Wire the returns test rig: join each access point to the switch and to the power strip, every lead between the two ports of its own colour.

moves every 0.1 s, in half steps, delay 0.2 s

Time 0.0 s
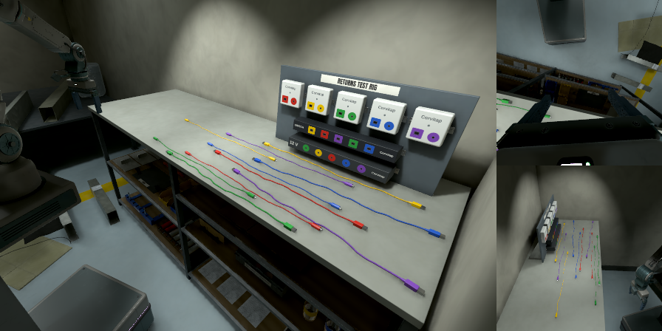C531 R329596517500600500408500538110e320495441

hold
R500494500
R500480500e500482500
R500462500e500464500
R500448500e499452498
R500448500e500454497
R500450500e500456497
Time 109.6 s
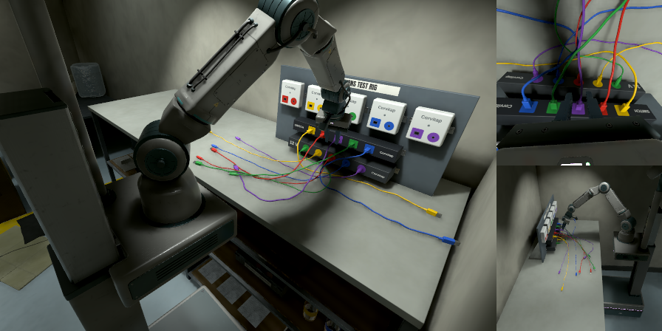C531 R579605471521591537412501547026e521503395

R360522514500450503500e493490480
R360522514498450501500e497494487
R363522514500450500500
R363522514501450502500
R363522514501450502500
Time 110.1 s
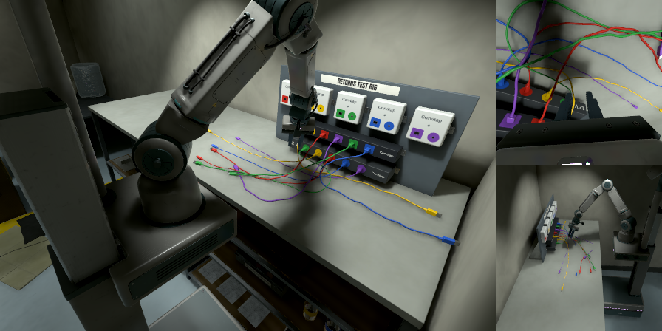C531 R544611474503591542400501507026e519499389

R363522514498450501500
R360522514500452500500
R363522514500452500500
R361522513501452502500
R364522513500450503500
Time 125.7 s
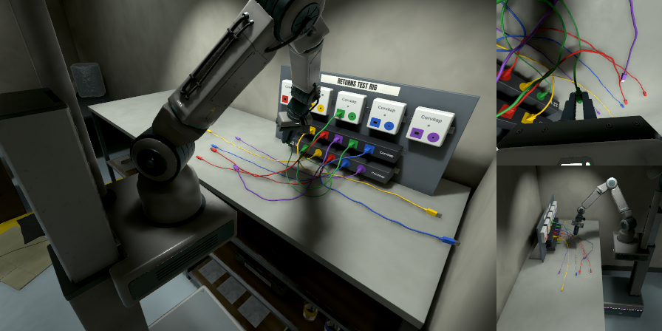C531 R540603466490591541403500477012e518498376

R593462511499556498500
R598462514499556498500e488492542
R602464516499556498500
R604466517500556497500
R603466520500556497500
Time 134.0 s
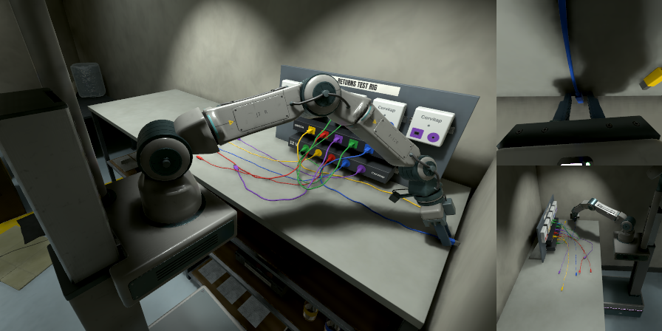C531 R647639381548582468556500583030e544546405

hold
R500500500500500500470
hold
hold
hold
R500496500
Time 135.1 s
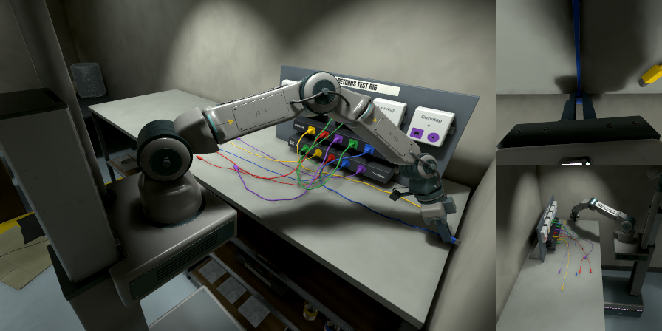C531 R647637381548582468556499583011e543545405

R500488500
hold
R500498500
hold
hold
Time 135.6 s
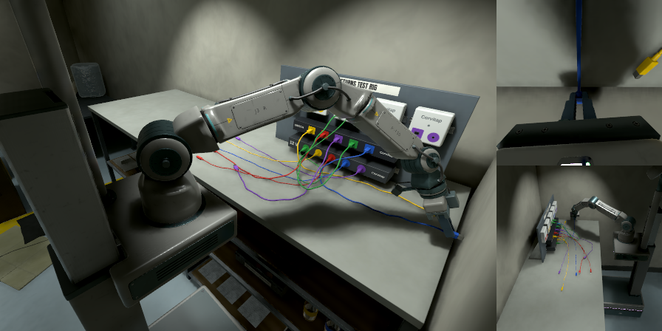C531 R647633381548582468556499583011e543542404

R485494482
R467486465500498500500
R439466444506496500500
R421452441513492502500
R426440481527480504500
R447436534539470506500
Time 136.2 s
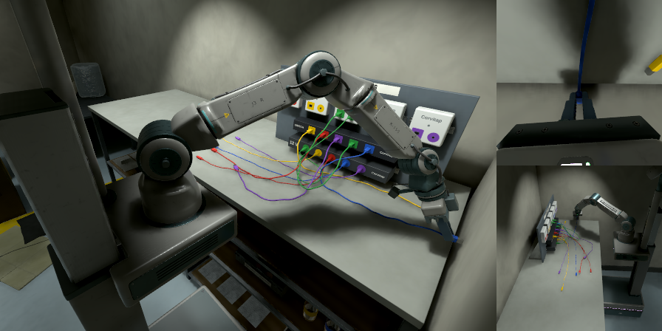C531 R639629373548582470555498584011e540534402

R469430568545464509500
R476430578546460511500
R476430580546458511500
R478432579546456511500
R478434582545456509500
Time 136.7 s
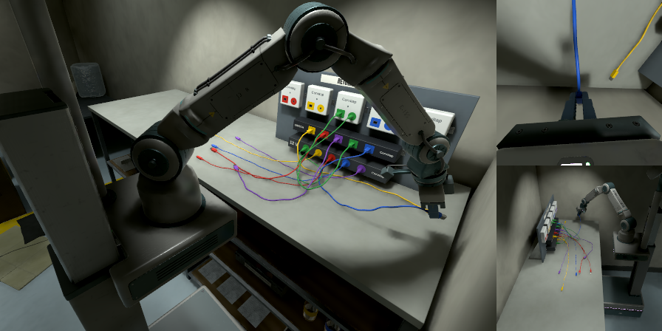C531 R627613383545589511532473591011e530511371

R477438585545456509500
R474442587546456508500
R474446587545456507500
R474450590546456505500
R472452594548458504500e533576464
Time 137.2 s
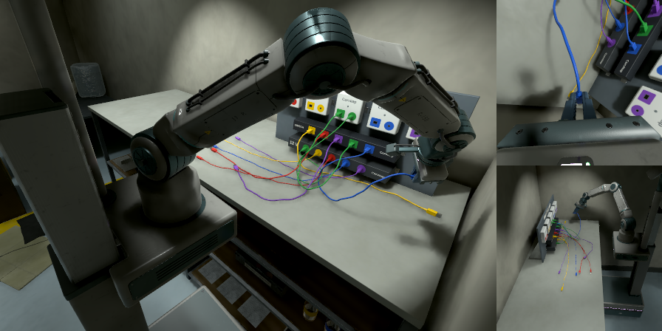C531 R620598403526579555503442582011e528516348

R471456595549462506500
R470460598550464507500
R467468604552468509500
R465476611554474512500
R463482615555480516500
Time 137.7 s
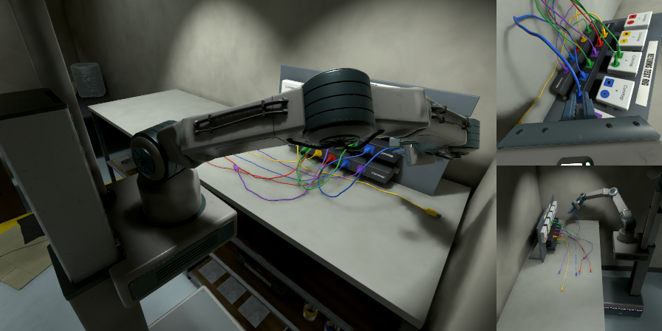C531 R613587426498551586483415550011e535533341

R463486618554486520500
R472494615546490524500
R484502605536494524500
R502508577521496516500
R513512547509498508500
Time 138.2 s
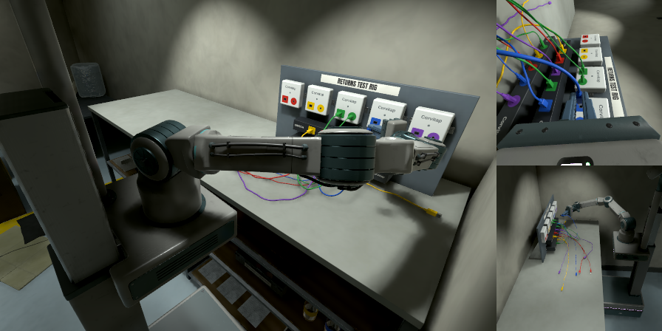C531 R605583454480508598495400507011e545556347

R513506518
hold
hold
hold
R508498501500502500500
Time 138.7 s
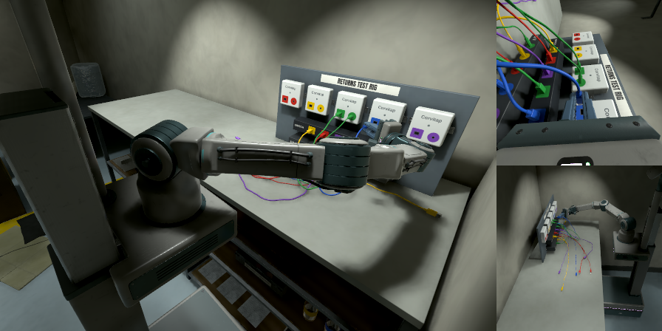C531 R607585463478500598500400500011e548565357

R517496504
R522496505500502500500
R521496506
R519498507500502500500
R516498513
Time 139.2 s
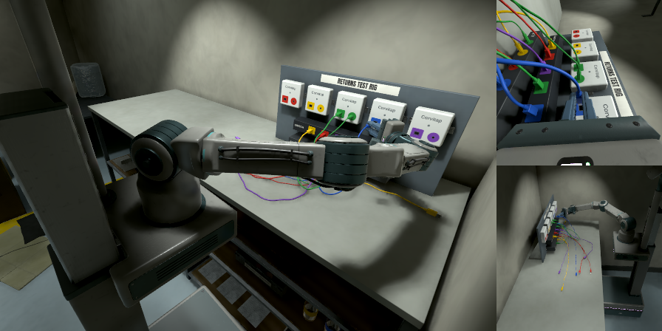C531 R610585464480500598500400500011e549565359

R514500514
R514500514
R513502512
R510500512
R508500509
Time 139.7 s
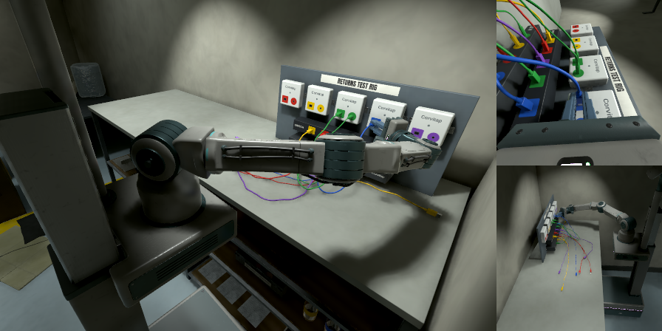C531 R614584466480500598500400500011e550567366

R505500506
hold
hold
R509500511
R516500516
R520500520
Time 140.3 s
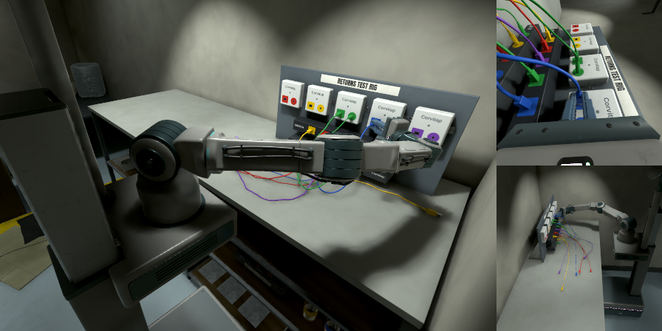C531 R614584467479500598500400500011e550568368

R520500520
R518500519
hold
hold
R512500514
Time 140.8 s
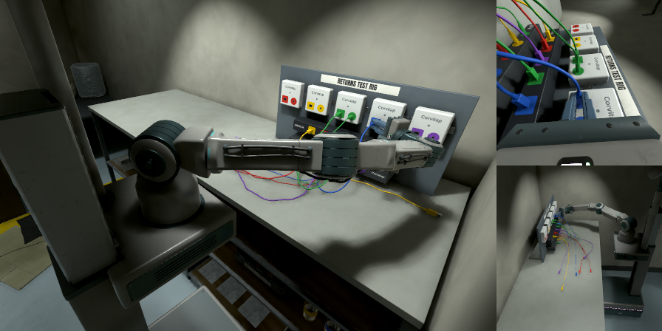C531 R615584468478500597500400500011e551569373

R505500506
R500500503
R497500497
hold
hold
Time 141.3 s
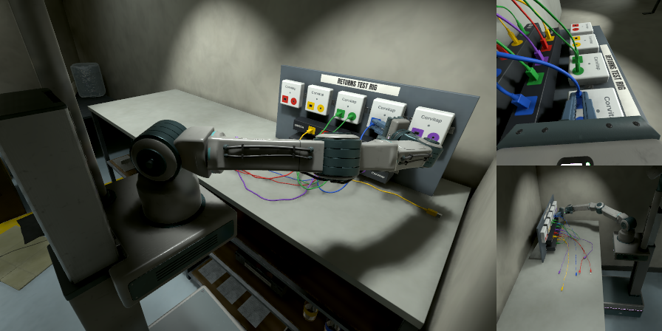C531 R615584468479500598500400500011e551568370

hold
R497500500497500500522
hold
R497500497500500500500
R499500498
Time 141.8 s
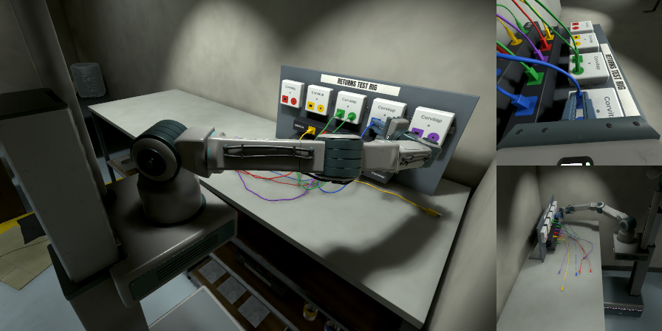C531 R615584468480501598500400501026e550568369

R504500489500500500500
R512498471499502498500
R524496448491510492500
R534496435479524481500e487452429
R538492434470534473500e476428413
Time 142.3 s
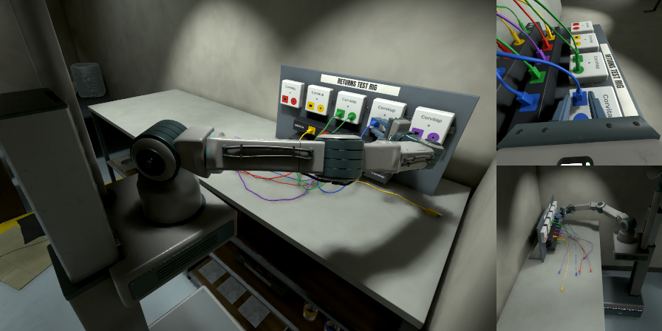C531 R616584464481501598499400501033e550567367

R538494439464538473500
R537498448461538475500
R535502449459538477500
R535506449459538480500
R537512448457538484500
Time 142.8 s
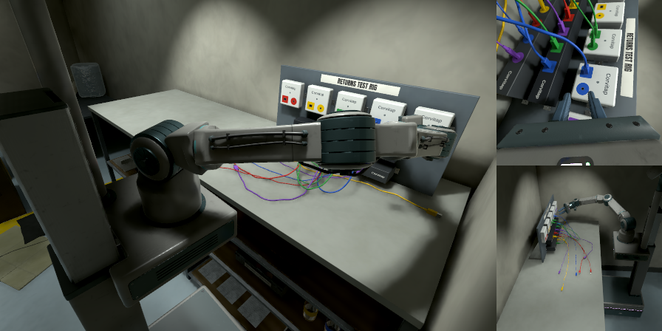C531 R626584449513529595483406531033e545550350

R537520451456538488500
R535526452454538489500
R535532449454538492500
R535536449454538495500
R537540451455538499500
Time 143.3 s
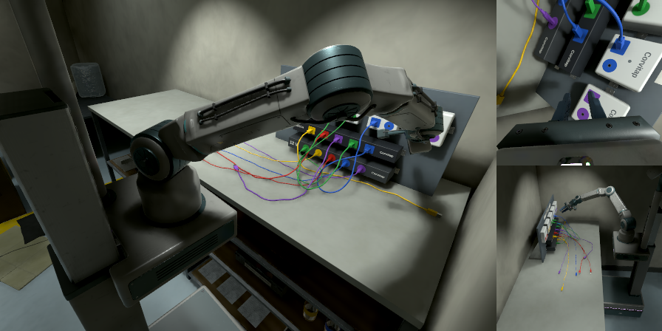C531 R635588437546556569488427567033e537527353

R535540452456538501500
R535540452456538503500
R535544449455538506500e495516659
R537546451454540510500e504550654
R537550451453540513500
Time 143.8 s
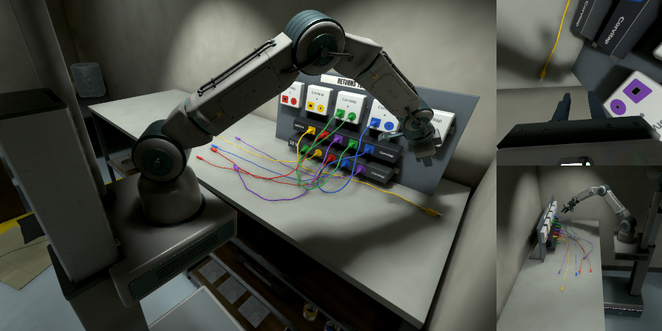C531 R644598424562574527514457589033e533515383

R535556455455540515500
R533572456459538516500
R526592465466530516500
R514608480479518510500
R504602492490508503500
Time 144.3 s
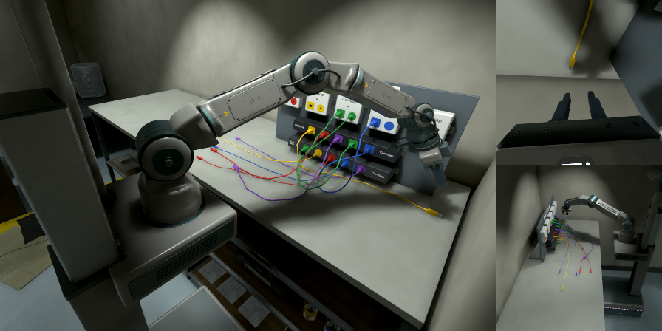C531 R653612412553582479546493589033e537535412

R499574498
R498544501
hold
R498506501
hold
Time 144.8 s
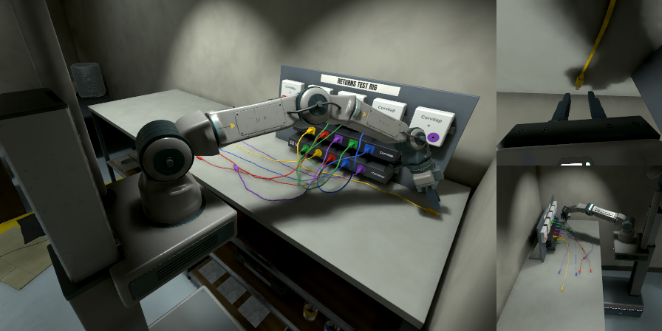C531 R654631410550582470551500586033e542556414

hold
R500516503496502493500
R497530505491504486500
R495538507492502488500
R498530504
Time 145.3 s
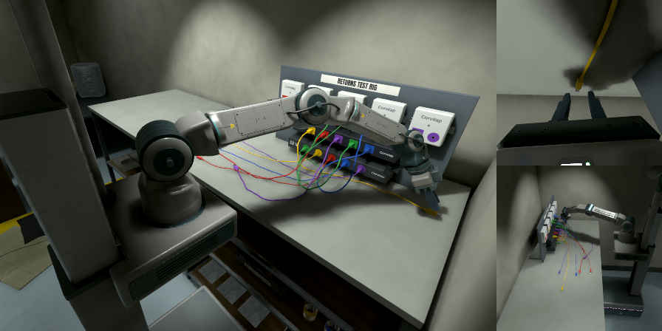C531 R654633411552580469552500586033e542557415

R500522497
R502518499
R500510500
hold
hold
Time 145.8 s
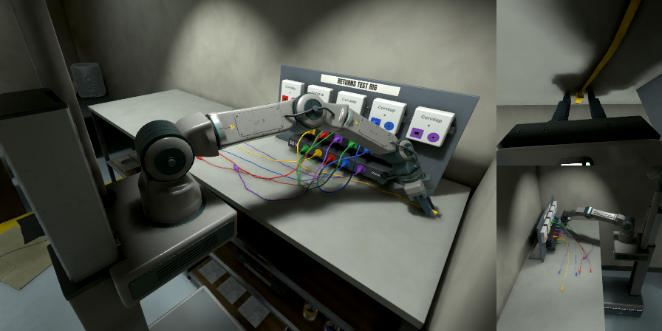C531 R654639411555577467552500585033e541562419

R500504500500502500467
hold
hold
hold
hold
R500496500
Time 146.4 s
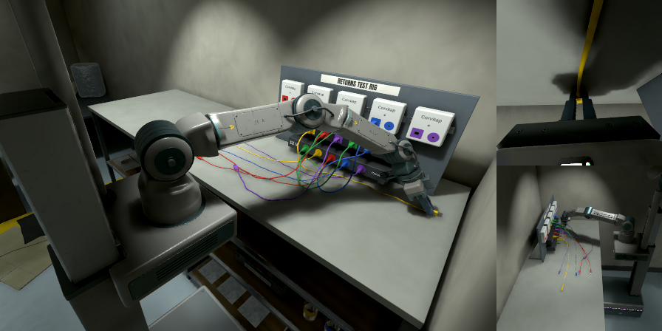C531 R654639411555576466553500585011e541562420

R500488500
R500476500
R500470500
R500472500
R500482500
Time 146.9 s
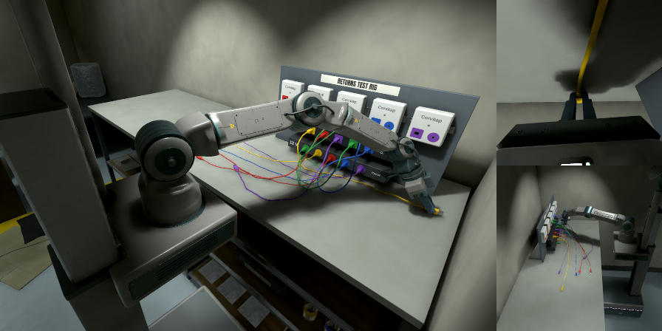C531 R654636411555577466553500585011e541561420

hold
hold
R500498500
hold
hold
R481494487
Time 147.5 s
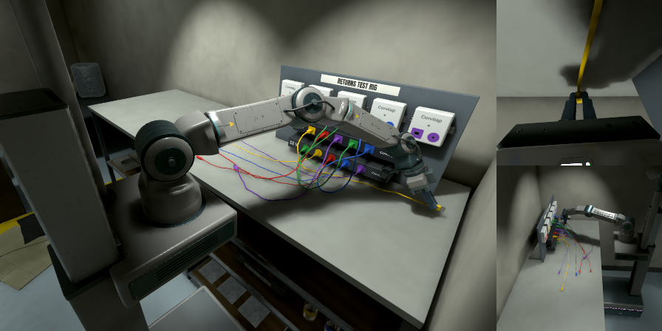C531 R654633411555577466553500585011e540558420

R458490472
R426478453
R403474438500500503500
R390470428
R384472425
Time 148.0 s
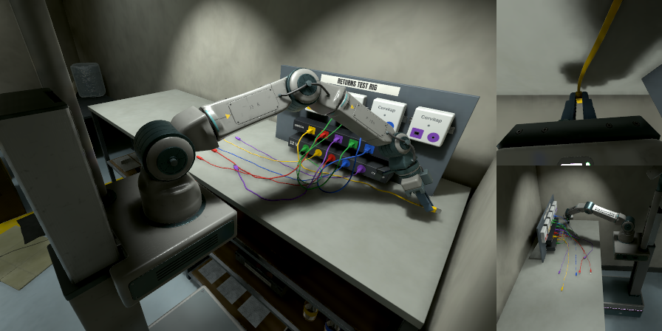C531 R644631405555576467553499585011e536547423

R379468432497498503500
R376462443493494504500
R375452467486486509500
R376444492479480512500
R382436521472472513500
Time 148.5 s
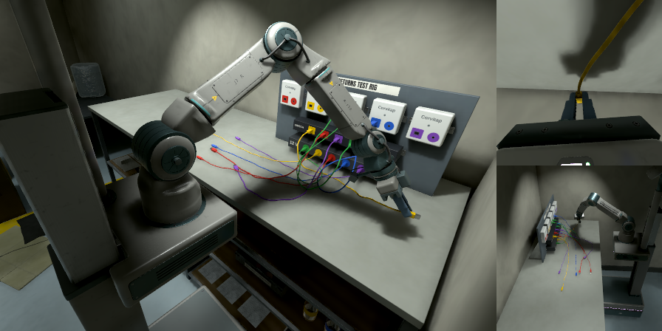C531 R615622389555576466550503587011e521521426

R387432543468468514500
R393430556462464514500
R397428561461464512500
R398428565460462508500
R399428570460462508500
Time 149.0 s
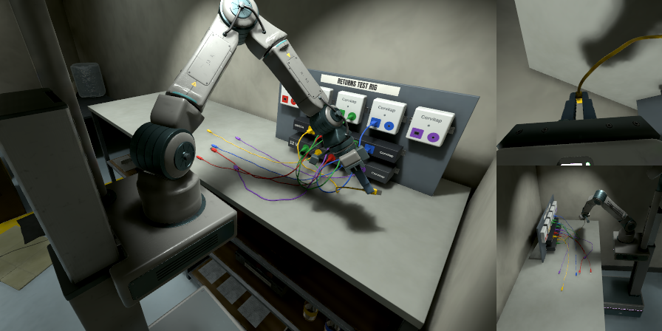C531 R586606396556573462523530593011e494506437

R406432577458460506500
R413434586457458505500e347494509
R421440598457458502500e358500499
R427444609456458501500e373504489
R435450615457460499500e390512491
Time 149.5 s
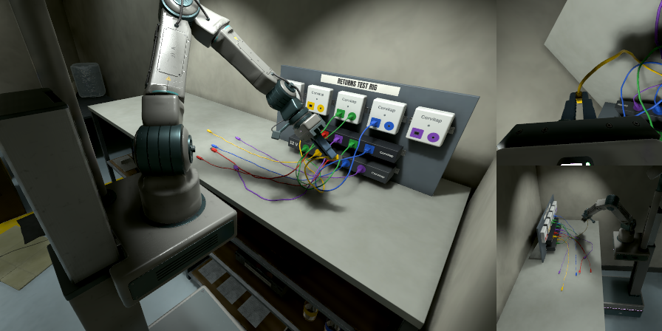C531 R562590415566563460490560579011e456502444

R443456622458460496500e404518492
R448460628458460491500
R454464631460462487500
R470472635462464480500
R490484640465466474500
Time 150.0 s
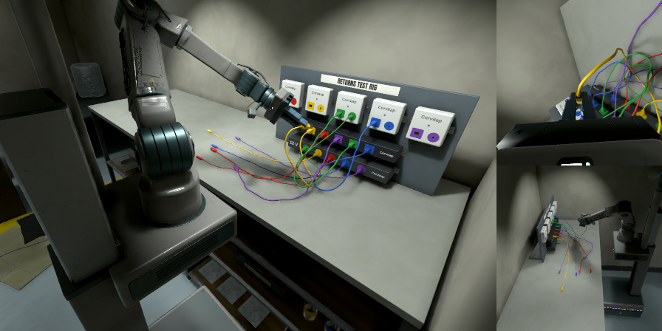C531 R546579444582547466471584546011e429505442

R515500642470468471500
R532510640474470469500
R550518633477472470500
R559524628478474471500
R561528619481478477500
